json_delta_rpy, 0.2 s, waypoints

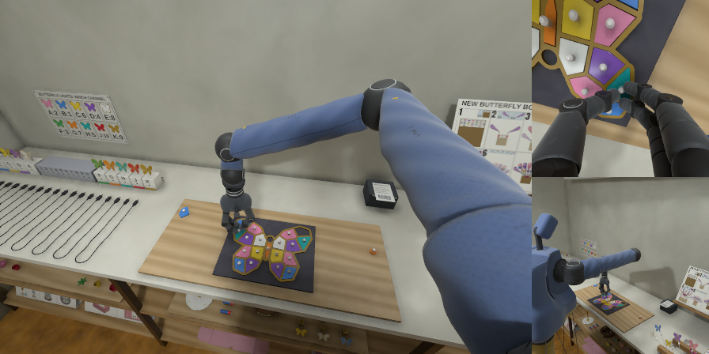R 761 -109 49, 0 0 -100, 22 98 0, 1, tips 0 -12 177, 15 14 178, -15 8 177. Head -17 38. Camera 141 -30 788, 75 -23 -62, -29 -96 0

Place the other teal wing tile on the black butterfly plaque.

{"arm": {"position": {"x": 0.2, "y": 0.4, "z": -0.6}, "grip": 0.04, "thumb": {"thumb_x": 0.0, "thumb_y": -3.5, "thumb_z": -0.2}, "index": {"index_x": 0.0, "index_y": 3.1, "index_z": 0.0}, "middle": {"middle_x": 0.0, "middle_y": 3.0, "middle_z": 0.0}}, "head": {"pan": 0.7, "tilt": 0.0}}
